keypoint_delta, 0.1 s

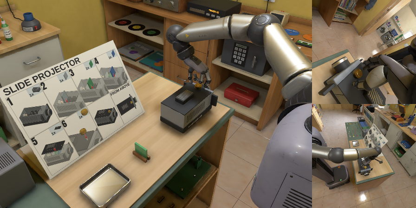R 157 554 837, 0 100 0, 86 0 -52, 40, tips 13 13 105, 20 66 105, 5 66 105, -8 34 56. Base. Camera 1483, 0 62 79, 100 0 0

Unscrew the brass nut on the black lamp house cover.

R500502500527500530472500472t500500500i500500500m500500500r499500500 B500500500
